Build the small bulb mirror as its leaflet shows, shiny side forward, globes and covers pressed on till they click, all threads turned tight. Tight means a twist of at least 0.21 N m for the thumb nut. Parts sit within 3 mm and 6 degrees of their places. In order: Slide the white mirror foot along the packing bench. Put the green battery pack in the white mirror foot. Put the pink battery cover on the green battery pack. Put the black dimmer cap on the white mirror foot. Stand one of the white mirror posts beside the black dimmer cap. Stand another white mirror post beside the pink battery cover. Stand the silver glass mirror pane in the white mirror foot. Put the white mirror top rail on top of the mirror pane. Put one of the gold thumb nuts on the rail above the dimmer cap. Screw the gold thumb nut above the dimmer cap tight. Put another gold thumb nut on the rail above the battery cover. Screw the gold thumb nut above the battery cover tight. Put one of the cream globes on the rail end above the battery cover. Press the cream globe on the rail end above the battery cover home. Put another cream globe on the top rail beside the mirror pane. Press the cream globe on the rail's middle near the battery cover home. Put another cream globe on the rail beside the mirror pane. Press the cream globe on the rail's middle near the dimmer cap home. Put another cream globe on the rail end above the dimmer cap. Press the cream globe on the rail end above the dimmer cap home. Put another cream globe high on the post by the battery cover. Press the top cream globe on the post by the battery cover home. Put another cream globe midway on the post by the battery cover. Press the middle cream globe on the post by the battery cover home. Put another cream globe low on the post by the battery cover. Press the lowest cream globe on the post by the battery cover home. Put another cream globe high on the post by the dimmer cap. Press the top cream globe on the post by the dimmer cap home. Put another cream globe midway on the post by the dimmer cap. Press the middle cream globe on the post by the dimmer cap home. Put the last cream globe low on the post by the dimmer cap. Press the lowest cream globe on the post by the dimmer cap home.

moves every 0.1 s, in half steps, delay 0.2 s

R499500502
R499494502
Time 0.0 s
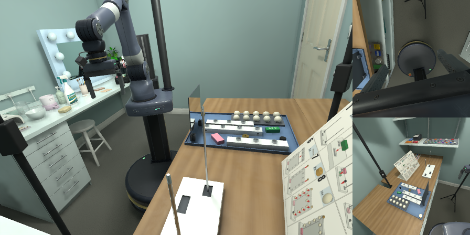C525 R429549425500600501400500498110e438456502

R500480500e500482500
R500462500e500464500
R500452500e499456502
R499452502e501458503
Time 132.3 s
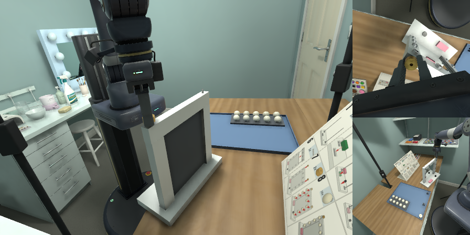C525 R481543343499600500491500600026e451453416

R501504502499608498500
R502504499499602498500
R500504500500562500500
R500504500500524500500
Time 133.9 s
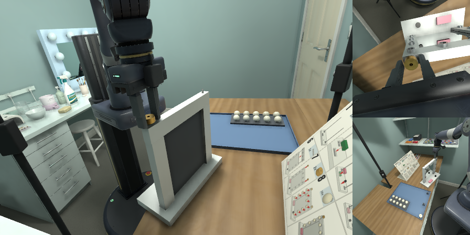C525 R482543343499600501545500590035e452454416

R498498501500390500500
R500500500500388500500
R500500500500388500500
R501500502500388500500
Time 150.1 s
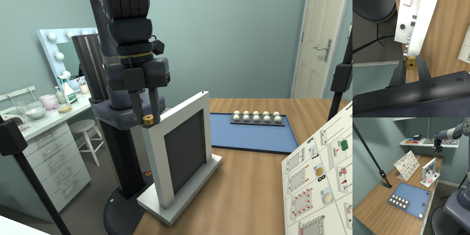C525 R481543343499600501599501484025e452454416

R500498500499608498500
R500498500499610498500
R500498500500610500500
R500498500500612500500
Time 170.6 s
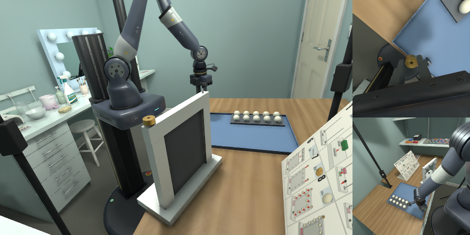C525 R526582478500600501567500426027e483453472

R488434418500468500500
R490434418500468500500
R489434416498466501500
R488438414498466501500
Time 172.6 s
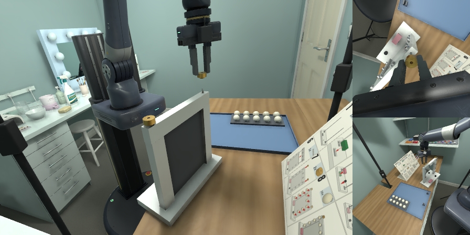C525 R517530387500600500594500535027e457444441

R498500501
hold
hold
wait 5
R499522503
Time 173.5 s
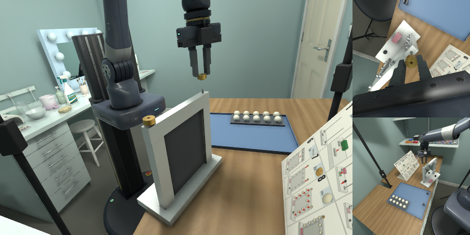C525 R517531387500600500594500535027e457444441

R500542504499500503500
R499530503
R498510501
R497508499
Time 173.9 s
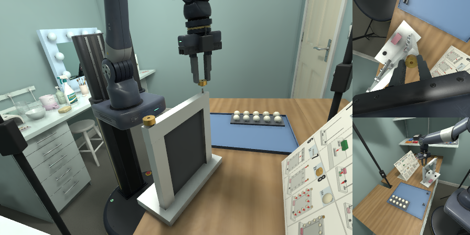C525 R517536387499600500594501535027e459445440

R498514501
R498510501
hold
hold
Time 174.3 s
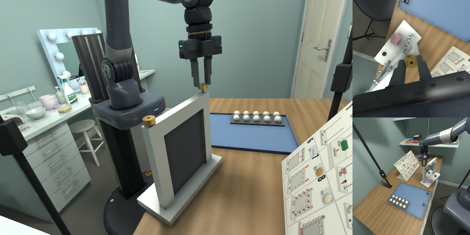C525 R517539387499600500594501535027e460445439

R498506501
R498512501
hold
hold
R501504502499546498500
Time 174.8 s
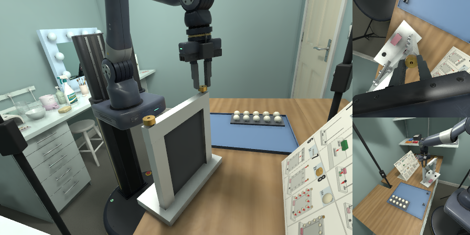C525 R517540387499600500594501535027e460446439

R501504502499594498500
R501504502502610499500
R501504502502612499500
R501504502502614499500
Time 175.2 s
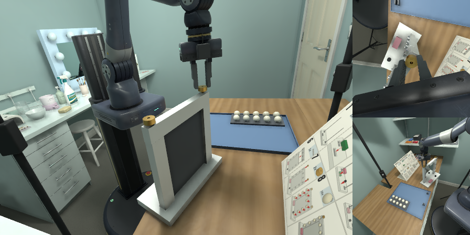C525 R517540387499600499600501502027e460445439

R501504502500614500500
R501504502500614500500
R501504502502614499500
R501504502501614497500
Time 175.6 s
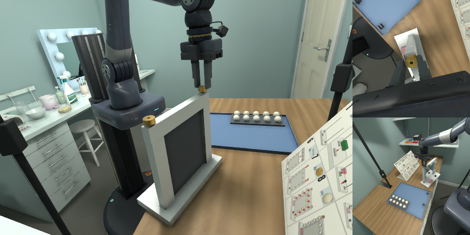C525 R517540387499600500568501426027e460446439

R501504502500612500500
R499504503502612499500
R499504503502614499500
R499504503502614499500
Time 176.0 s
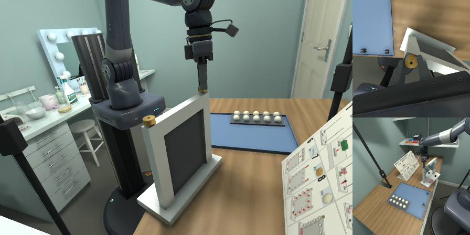C525 R517540387499600500489500401027e460446438

R499504503502612499500
R499504503500612500500
R499504503500614500500
R499504503501614497500
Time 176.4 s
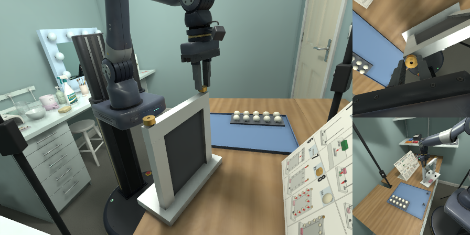C525 R517540387499600500418500443027e460446438

R499504503501612497500
R500504504502612499500
R500504504500614500500
R500504504500612500500
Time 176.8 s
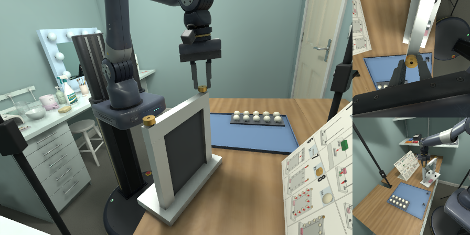C525 R517540387500600500403500524027e460446438

R502504504501614497500
R502504504501614497500
R502504504500612500500
R502504504500614500500
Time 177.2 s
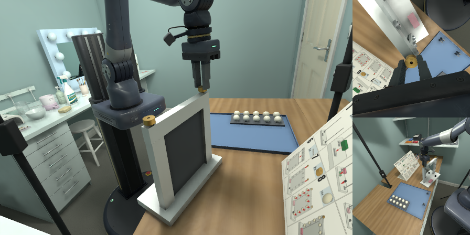C525 R517540387500600500454500589027e460446438

R502504504499608498500
R501504502499566498500
hold
hold
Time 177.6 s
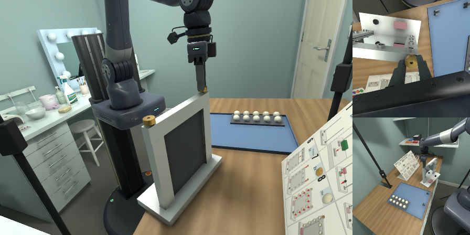C525 R517540387500600500535501594027e460445439

hold
R501504502502500499510
R501504502502500499508
hold
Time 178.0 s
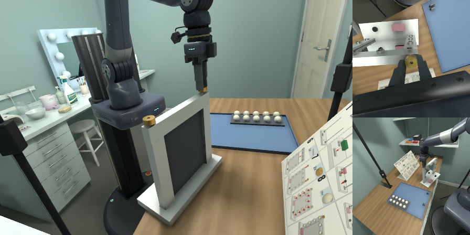C525 R517540387500600499544501590027e460445439

R498498501
R498498501500476500500
R497498499500430500500
R497498499500398500500
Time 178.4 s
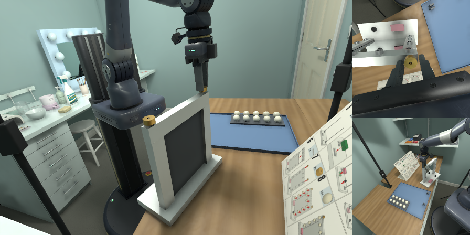C525 R517541387500600500544500590035e460446438

R499498498500390500500
R499500498500388500500
R500500500500390500500
R500498500500390500500
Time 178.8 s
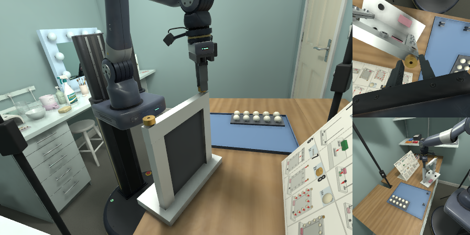C525 R517541387500600500479500598035e460446438

R500498500500390500500
R498500501500388500500
R498500501500386500500
R500498500500388500500
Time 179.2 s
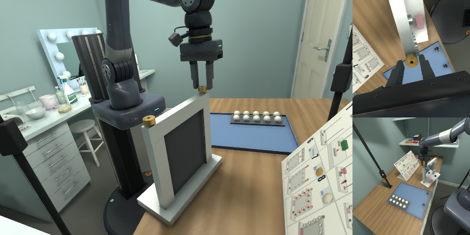C525 R517541387500600500413499550035e460446438

R500498500500390500500
R498500501500388500500
R498500501500390500500
R498498501500388500500
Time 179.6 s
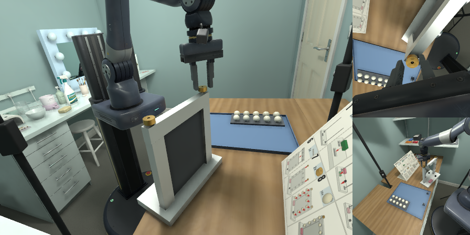C525 R518541387500600500406500466035e460446438

R498498501500388500500
R498498501500388500500
R498498501500388500500
R498500501500388500500
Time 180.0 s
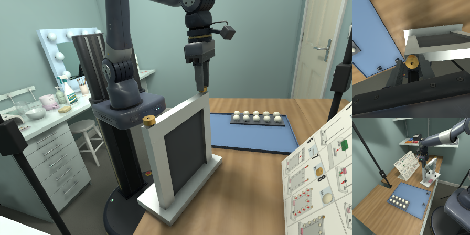C525 R518541387500600500462500407035e460446438

R498500501500388500500
R498500501500386500500
R496498502500390500500
R496498502500390500500
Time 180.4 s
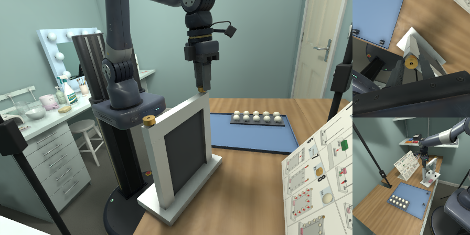C525 R518541387499600501546501411035e460446438

R498498501500388500500
R498498501500412500500
R498500501500458500500
R497500499499492498465
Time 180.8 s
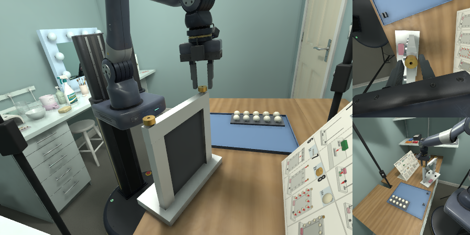C525 R517541387499600501597501475035e460446438

hold
hold
R500498500500500500500
R500498500500524500500
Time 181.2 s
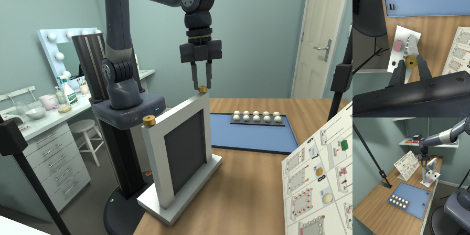C525 R517541387500600500600501493027e460446438

R500498500500570500500
R500498500500602500500
R500498500500612500500
R500498500500612500500
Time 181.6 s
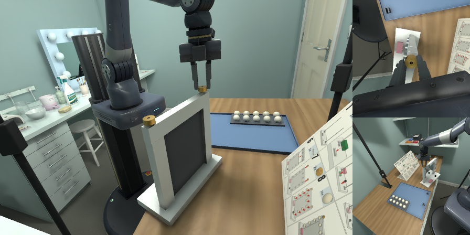C525 R517541387499600500595501470025e460446438

R499498503500610500500
R499498503500610500500
R499498503500612500500
R499498503500614500500
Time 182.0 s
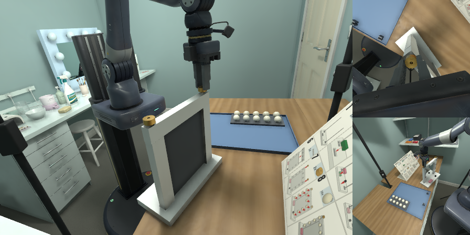C525 R517541387499600500540501408025e460446438

R499498503500614500500
R499498503500612500500
R499498503500612500500
R499498503499612498500
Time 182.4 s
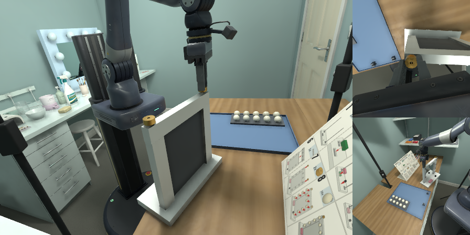C525 R517541387499600500457500410025e460446438

R499498503499610498500
R500498504502612499500
R500498504502614499500
R500498504500612500500
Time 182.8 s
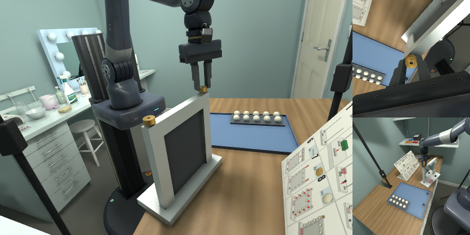C525 R517541387500600500404500472025e460446438

R502498504499610498500
R502498504501610497500
R502498504501612497500
R502498504499612498500
